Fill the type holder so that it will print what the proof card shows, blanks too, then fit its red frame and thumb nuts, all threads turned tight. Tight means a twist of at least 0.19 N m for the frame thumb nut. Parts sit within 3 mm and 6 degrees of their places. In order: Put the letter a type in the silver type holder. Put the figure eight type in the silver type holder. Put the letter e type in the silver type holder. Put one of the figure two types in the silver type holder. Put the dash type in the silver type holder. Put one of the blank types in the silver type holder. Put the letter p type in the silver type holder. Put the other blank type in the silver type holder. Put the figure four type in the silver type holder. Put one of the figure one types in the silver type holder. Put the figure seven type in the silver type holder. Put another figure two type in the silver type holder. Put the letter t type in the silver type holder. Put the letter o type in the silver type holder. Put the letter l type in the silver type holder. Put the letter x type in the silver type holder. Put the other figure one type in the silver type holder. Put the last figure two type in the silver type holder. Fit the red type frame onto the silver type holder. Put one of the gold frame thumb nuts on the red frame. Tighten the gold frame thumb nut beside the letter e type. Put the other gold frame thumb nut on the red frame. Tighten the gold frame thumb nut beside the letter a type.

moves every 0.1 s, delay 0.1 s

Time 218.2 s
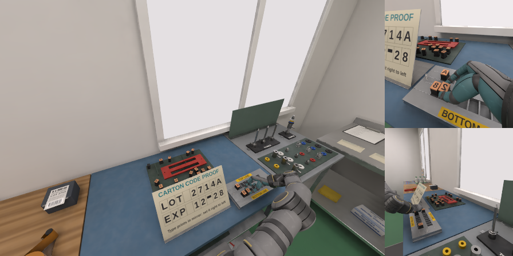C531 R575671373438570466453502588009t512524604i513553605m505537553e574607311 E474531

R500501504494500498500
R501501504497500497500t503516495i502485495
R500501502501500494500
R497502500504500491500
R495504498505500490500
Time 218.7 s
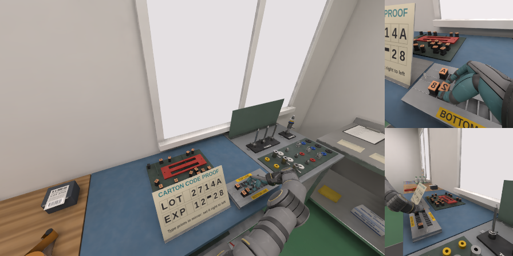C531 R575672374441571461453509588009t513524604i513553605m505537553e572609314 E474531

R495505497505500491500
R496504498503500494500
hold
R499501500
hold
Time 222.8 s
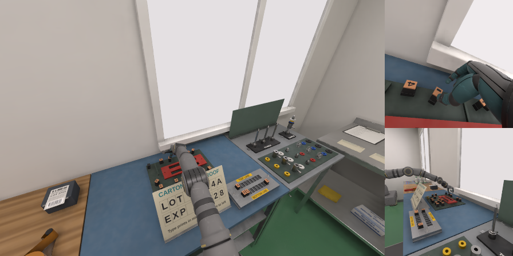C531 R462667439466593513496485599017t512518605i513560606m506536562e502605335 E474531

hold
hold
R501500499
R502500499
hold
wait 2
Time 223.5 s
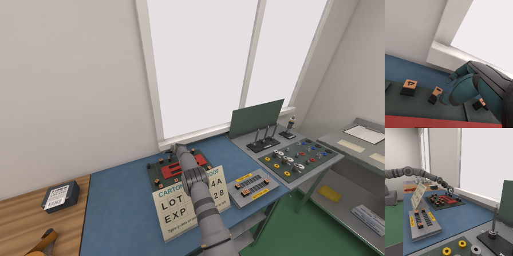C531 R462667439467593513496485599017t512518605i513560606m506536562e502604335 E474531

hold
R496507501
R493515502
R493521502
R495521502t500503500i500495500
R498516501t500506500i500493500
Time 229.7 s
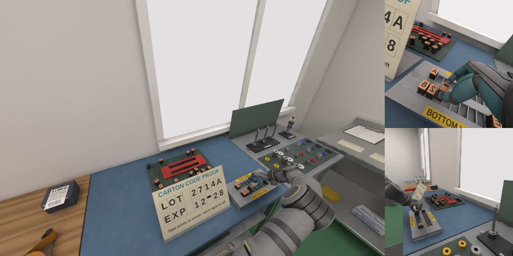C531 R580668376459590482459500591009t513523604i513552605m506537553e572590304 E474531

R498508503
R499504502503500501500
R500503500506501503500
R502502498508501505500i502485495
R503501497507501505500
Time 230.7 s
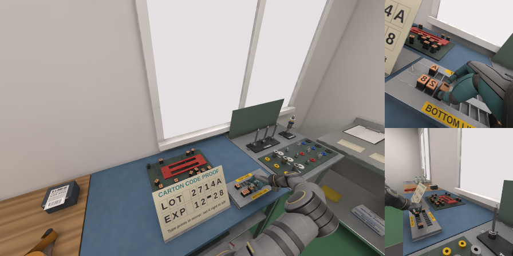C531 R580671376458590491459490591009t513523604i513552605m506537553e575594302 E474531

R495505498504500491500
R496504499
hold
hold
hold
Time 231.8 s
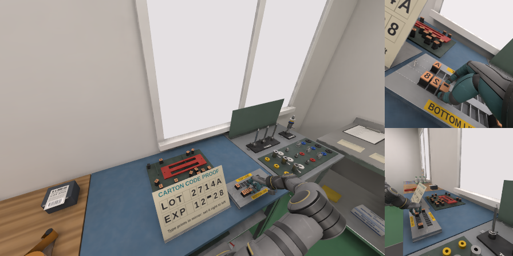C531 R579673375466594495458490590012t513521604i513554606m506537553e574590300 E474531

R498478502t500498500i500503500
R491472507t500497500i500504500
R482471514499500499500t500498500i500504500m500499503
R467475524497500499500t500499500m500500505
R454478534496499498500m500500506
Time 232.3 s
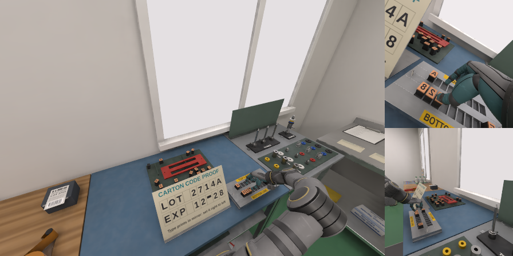C531 R577665377466594494458491590017t513519604i513558606m506537554e572585299 E474531

R442480543495499498500m500500505
R434481548495499497500m499500505
R430482549495499497500m499500502
R427483549496500497500m500500502
R425485546497500498500m500500501
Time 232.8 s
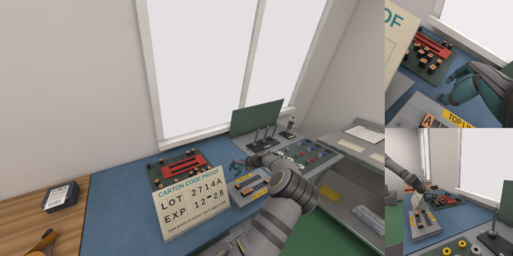C531 R555657393470594487457498590017t513518604i513560606m505537561e562580309 E474531

R423488544498501498500
R420493539499502498500
R419498535500503497500
R417504530501504497500
R416508526502505497500
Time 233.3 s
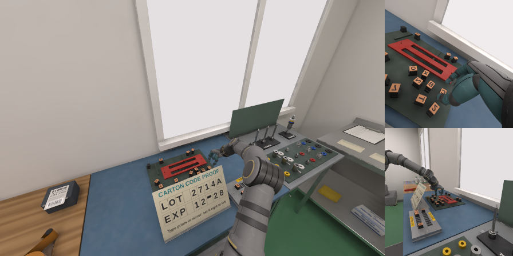C531 R526654409472595485459502591017t513518604i513560606m505537562e549580320 E474531

R415511522503505497500
R414513519504505497500
R414515516505505497500
R414515513506505498500
R413515511507505498500
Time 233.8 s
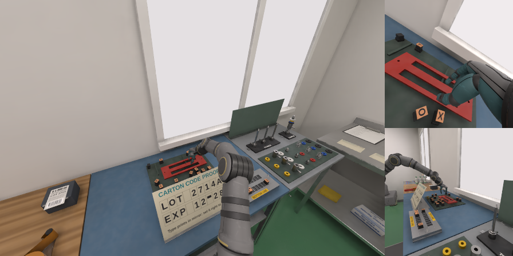C531 R493659418476596490464500593017t513518604i513560606m505537562e532582328 E474531

R413514510507505498500
R413512509507505498500
R413510508508505499500
R413509507509505499500
R413508506510505500500
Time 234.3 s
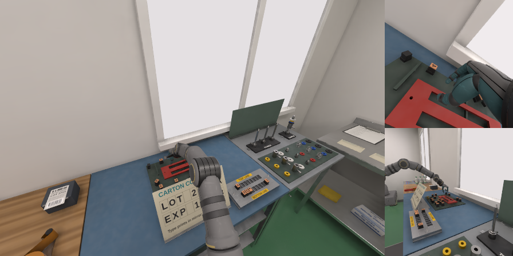C531 R461664422478597500471493595017t513518604i513560606m505537562e509587331 E474531

R417507504511505500500
R423505502511505501500
R438504500510504501500
R454503499508503501500
R473502499
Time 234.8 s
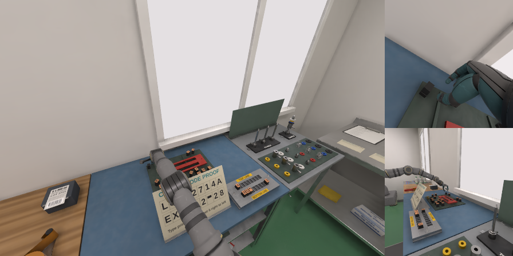C531 R432667424478597514477481595017t513518604i513560606m505537562e486602327 E474531

R487501499
hold
hold
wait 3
R502499500
R503499500
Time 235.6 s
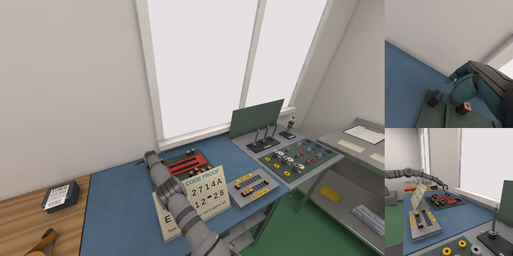C531 R427667424478596517478478595017t513518604i513560606m505537562e482607326 E474531

hold
hold
hold
hold
R500508499500502500500
R500515499500504500500
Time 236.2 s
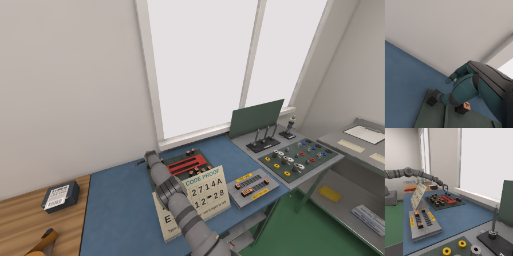C531 R427667424478596517478478595017t513518604i513560606m505537562e482607326 E474531

R500521499
R500520500t500503500i500496500
R501516500t500505500i500494500
R501511500t500505500i500493500
R501506500t500504500
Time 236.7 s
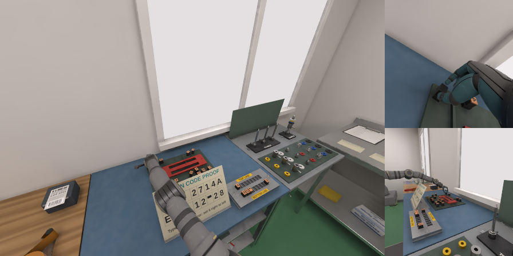C531 R427674424478596518481478596012t513521604i513556606m505537562e481611325 E474531

Rt500502500i500498499
Rt500505499i501491498
Rt501511497i502486495m500500498
Rt501515495i503481494m500500497
Rt501515495
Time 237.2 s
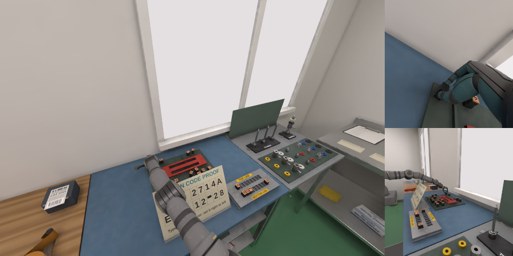C531 R427675424478596518481478596009t513524604i513553605m505537561e481612326 E474531

Rt501516495m500500497
R500494500
R500488500m500500497
R500476500
R503468500
R511465501499500500500m500500498
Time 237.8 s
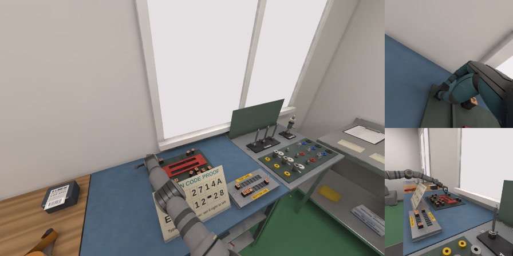C531 R427673424479596518481478596009t513523604i513553606m505537557e481611325 E474531

R523469501497498499500
R541477501494497498500
R557484499492495497500m500500498
R570488497491493496500
R578489495492492496500
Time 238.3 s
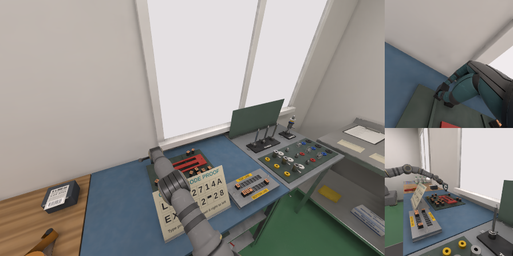C531 R437662424480597513479482596009t513523604i513553606m505537555e487597326 E474531

R582488494493492497500
R584487493494492497500
R585487492495493498500
R585487491495493498500
R585487489496493499500
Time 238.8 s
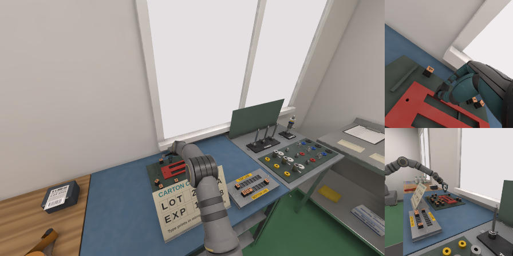C531 R467658421483599503469492595009t513523604i513553606m505537553e509582328 E474531

R585488488496494499500
R585488487497494499500
R585489487498495499500
R585490485499495499500
R585491483499495499500
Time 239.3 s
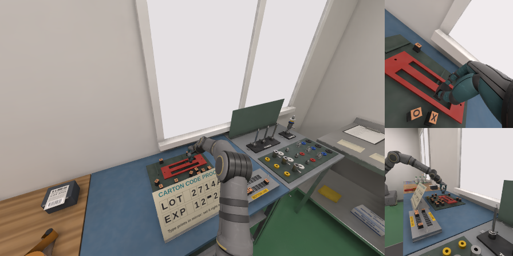C531 R499654417485599497461497592009t513523604i513553606m505537553e531576324 E474531

R585494481500496499500
R584496479500496499500
R583500477501497499500
R582503475
R581507473502498499500
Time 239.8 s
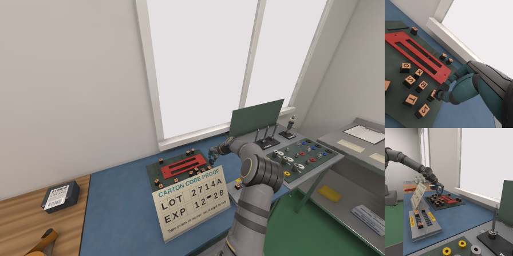C531 R532651409486599497456497590009t513523604i513553606m505537553e547575317 E474531

R581510470502499498500
R579513468503500498500
R578516466504501498500
R576518464505501498500
R575520463505501498500
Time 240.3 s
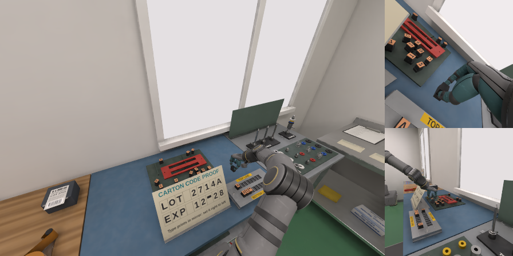C531 R562655398488599500455495589009t513523604i513553606m505537553e560577309 E474531

R570519464505501499500
R563518467505501499500
R550514473504501499500
R536511480503501499500
R521506489
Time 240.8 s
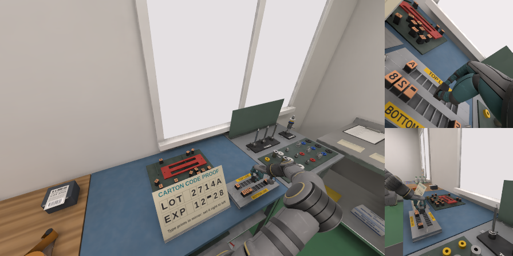C531 R589662385489599507456489589009t513523604i513553606m505537553e571584300 E474531

R510503495
hold
hold
hold
hold
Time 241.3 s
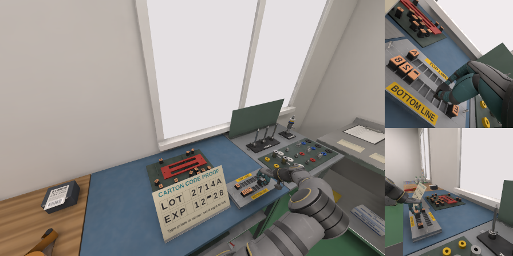C531 R594664382490599508457488589009t513523604i513553606m505537553e573585298 E474531

hold
hold
R497500501
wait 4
R499509502497500499500
R499517503495501498500
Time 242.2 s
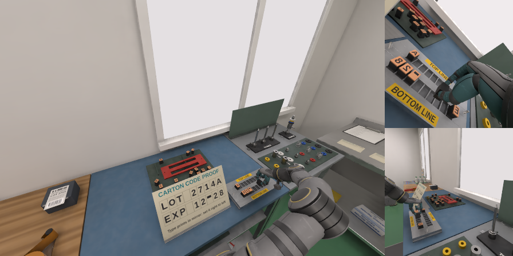C531 R593664382490599508457488589009t513523604i513553606m505537553e573585299 E474531

R498522503
R499520502
R498513503498500499500
R498508503500500500500
R499504502502500501500
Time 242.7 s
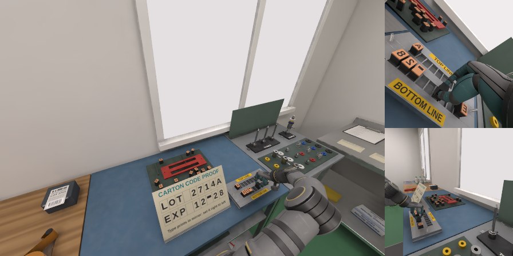C531 R593671383492600504457493590009t513523604i513553606m505537553e573588302 E474531

R499502499506499503500
R500502497508499503500
R500502496509499502500
R499501497506500502500t501516495i503485494m500501499
R497501498503500503500
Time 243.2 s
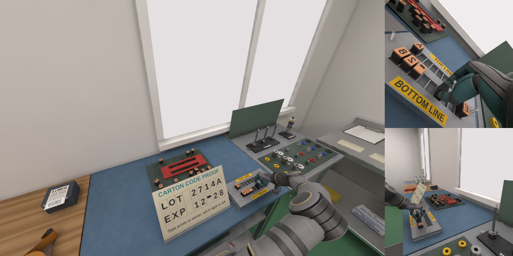C531 R593672382489599511457485589009t513523604i513552605m505537553e575590299 E474531

R500502499498500506500
R502504501496500509500
R504506503495500510500
R504507503496500509500
R502506502t502517495
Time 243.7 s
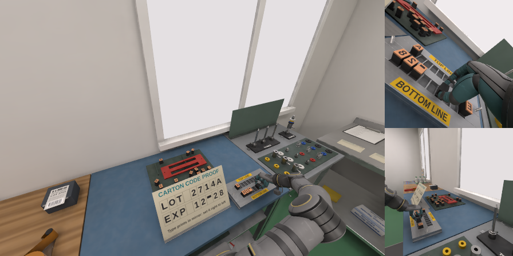C531 R594673382480598509458483589010t513523604i514552605m505538552e576593299 E474531

hold
R500501501499500501500
hold
hold
R499500500
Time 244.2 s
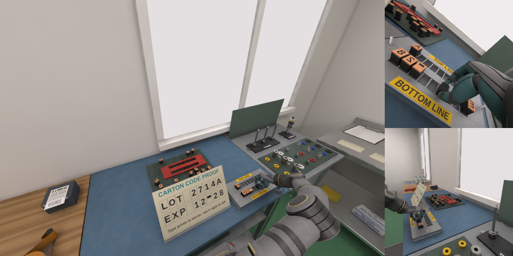C531 R594674382476597507459483590010t513523604i514552605m505538552e577597302 E474531

Rt501513496i501489496
Rt500504499i500496499
R499499501t500499500i500501500
Rt500498500
R499497501t500498500i500501500
R499488500t500498500i500502500
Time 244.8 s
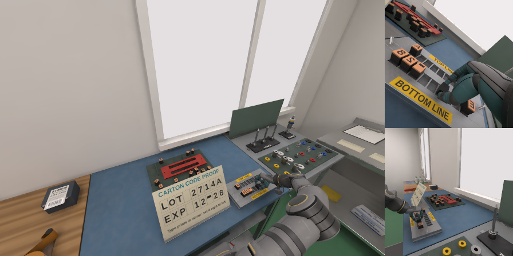C531 R594674382476597507459483590012t513521604i514554605m505538552e577597302 E474531

R498478501500499500500t500496500i500504500
R490470504500495499500t500497500
R478469508499490497500t500499500i500504500m500499504
R460473514499482495500m500499505
R445478520498475494500i499502500
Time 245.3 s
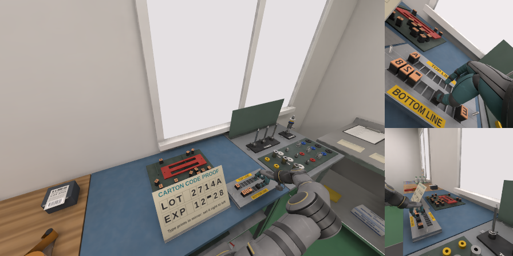C531 R592666383477597506455484588018t512518604i514558605m505538553e575593302 E474531

R432481524499469493500m500500505
R423482527499465492500m500500505
R418481527500463491500
R415480524501461490500
R414480521503461490500m500500502
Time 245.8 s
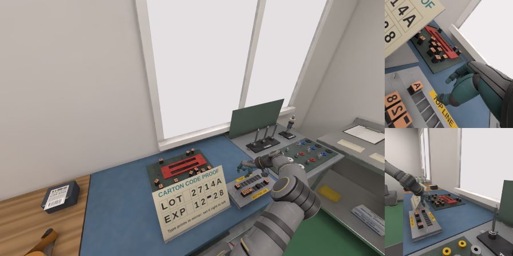C531 R568659392486599498424490565018t512518604i513560605m505537561e566588311 E474531

R413480517504461490500m500500501
R412482512506461491500
R412485508507461492500
R411488503509461493500
R412493499510461494500
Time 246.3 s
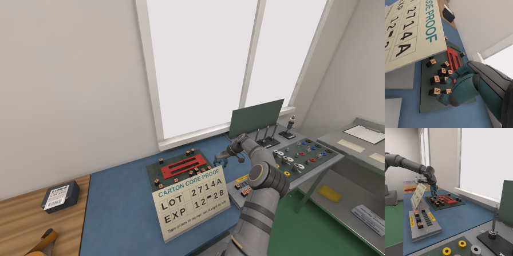C531 R536652398500600499402500518018t512518604i513560605m505536562e553585322 E474531

R412498495512461496500
R413503492513461498500
R413508489513461501500
R414513488513462503500
R416518487513462505500
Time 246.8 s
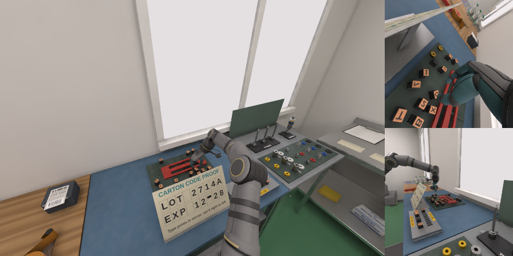C531 R502651398502599516406507467018t512518604i513560605m505536562e540584327 E474531

R417522487513463507500
R419525487512463509500
R420527488511464511500
R425526489509465511500
R431524490507468511500
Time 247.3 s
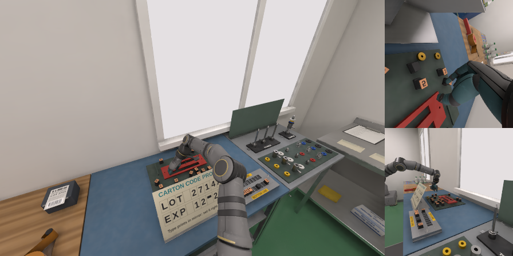C531 R470659393482594528432509427018t512518604i513560605m505536562e528592334 E474531

R445520492505475509500
R460515495503482507500
R477509497502489504500
hold
R497501499501498501500
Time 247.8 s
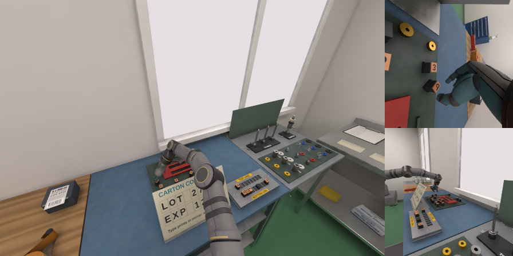C531 R449666391463589525458508409018t512518604i513560605m505536562e514605338 E474531

hold
hold
hold
R500507501
R500515500500501500500
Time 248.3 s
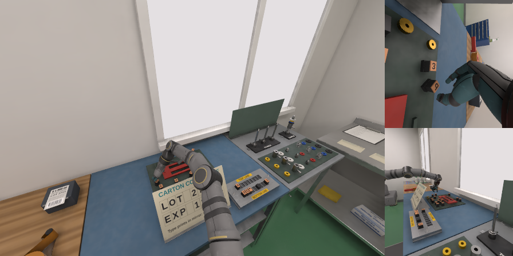C531 R448667390462589525460509409018t512518604i513560605m505536562e513606338 E474531

R500521500
R500521500t500503500i500497500
R500516500t500505500i500495500
R500510500i500495500
Rt500504500i500495500
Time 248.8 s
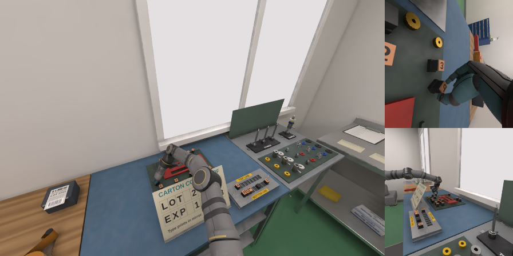C531 R447673390462589526459509409014t513520604i513558605m505536562e513609338 E474531

Rt500504500i500496500
R501501500t500502499i500497499
Rt501508498i501491497m500500498
Rt502514496i503486495m500500497
Rt502515496i503485495
R500499500t502515495i503485495m500500497
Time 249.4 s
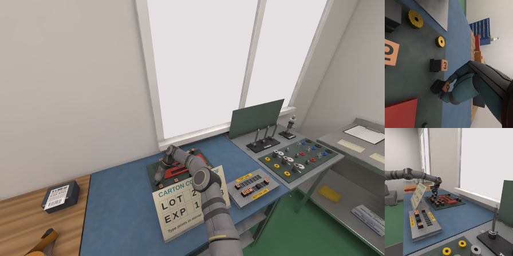C531 R447675390462589526459509409009t512524604i513554605m506537560e513610339 E474531

R500494500i502485495m500500497
R500487500
R500477500m500500497
R502468500500501500500
R510465501500504500500
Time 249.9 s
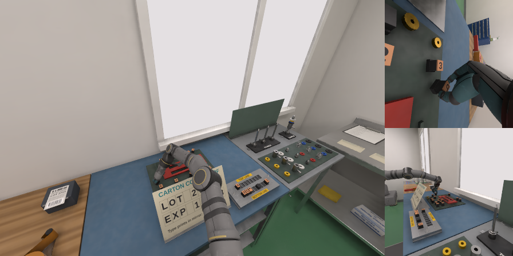C531 R447671390462589526459509409008t513524604i514554605m506537556e513608338 E474531

R522466503500509499500t502514496m500500498
R540470505499516497500
R556473508498522495500
R570474510497528494500m500501498
R579474512496531493500
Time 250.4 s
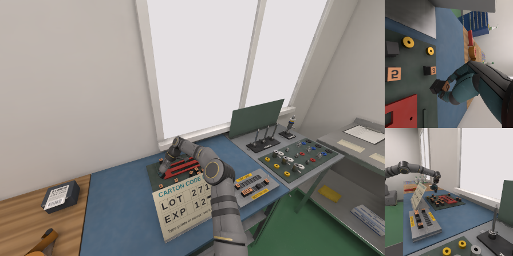C531 R459659392469590531445509417008t513524604i514554605m506537554e523596336 E474531

R584474513495533494500
R586475513495534494500
R586477513495534496500
R587479513495535496500
R588483513495535498500
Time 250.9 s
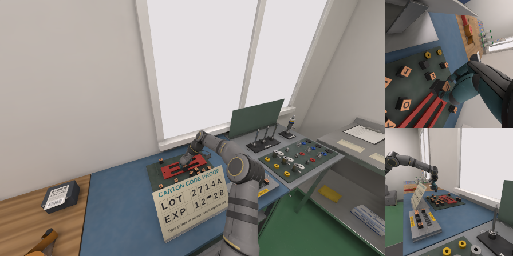C531 R492649397491594534415511448009t513524604i514553605m506538552e539582327 E474531

R588488512495536499500
R589493511495537501500
R590499508496537502500
R591505504498538503500
R590510500499539503500e529498477
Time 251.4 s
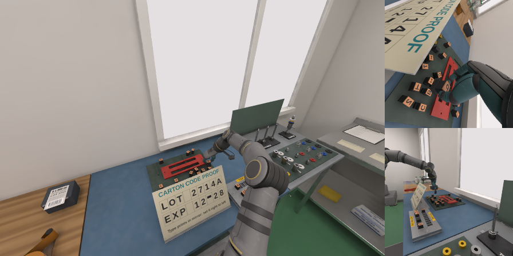C531 R526646401506596529401508493009t513524604i514553605m506538552e549577318 E474531

R589515495501540503500
R588519491502540503500
R587522485503541502500
R585524481504541502500
R583524476504542501500
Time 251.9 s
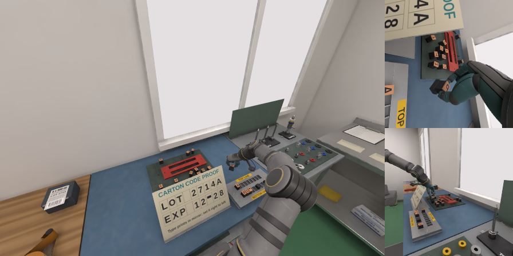C531 R560652398516596524410504544009t513524604i514553605m506538552e559577309 E474531

R582524472505542500500
R577522471505540499500
R570519472504537499500
R556515478503529499500
R540512484502521499500
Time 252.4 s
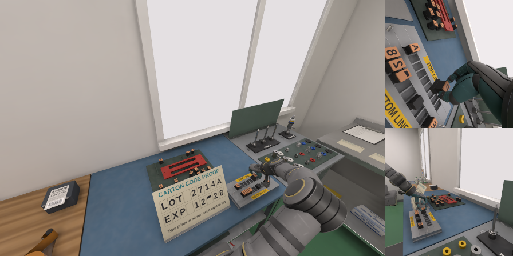C531 R591661388527595518445499584009t513524604i514553605m506538552e566576298 E474531

R524507491502513499500
hold
hold
hold
hold
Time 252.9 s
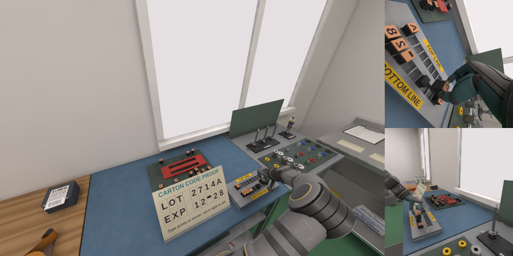C531 R599663384530594516458498591009t513524604i514553605m506538552e568577295 E474531

R500508501501500500500
R501517501502500501500
R501522501
R501520501
R501513499
R501508498
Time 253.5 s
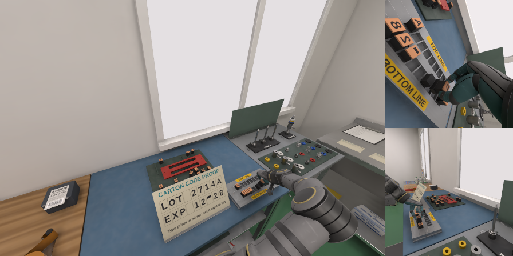C531 R599669384529594518458496591009t513524604i514553605m506538552e571581295 E474531

R500504498497499499500
R498503501494499498500
R498502504492499497500
R499501505491500497500
R500500505
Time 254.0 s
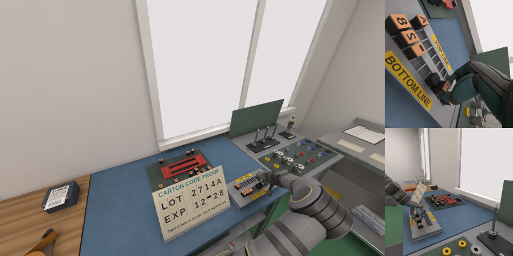C531 R599671384530594514458500591009t513524604i513554605m506538552e570581298 E474531

R501500504497500497500
R499502501501500494500
R496504499504500490500
R495506498505500490500t503515496
R495506498504500491500
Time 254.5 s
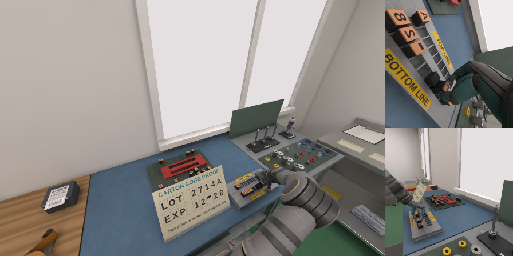C531 R600672385536593510458506591009t513524604i514554605m506538552e567580301 E474531

R497505499503500494500
hold
hold
hold
R499500500
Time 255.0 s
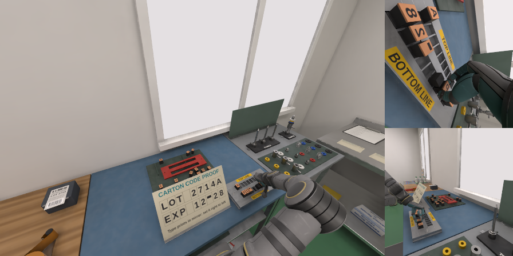C531 R599673385543589514458506591009t514524604i514554605m506538552e569580299 E474531

hold
Rt501511497i501489497
Rt500504499i500496499
R499499500t500499500i500501500
Rt501498500
